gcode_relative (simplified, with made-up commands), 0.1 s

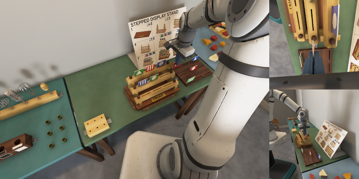R 530 26 174, 5 -6 -100, 79 61 0, 1. Camera -7 162 673, 54 10 -83, 18 -98 0

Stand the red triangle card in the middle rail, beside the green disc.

G91 G1 X-10.8 Y14.3 Z-2.9 A-0.5 B-0.3 C0.0 S0.4
